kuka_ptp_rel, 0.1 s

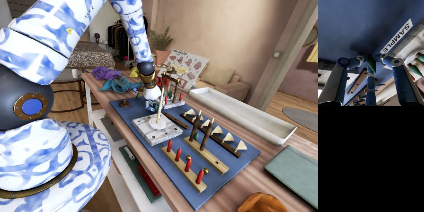R joints -30 36 -2 111 -26 12 42, 536 224 34, 38 8 -92, 91 17 39, 17, tips 0 -17 146, 14 8 146, -15 8 146. Torso joints 527. Base. Camera 129 -324 408, 54 70 -47, 82 -55 14

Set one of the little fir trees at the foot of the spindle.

GRIP(2.5)
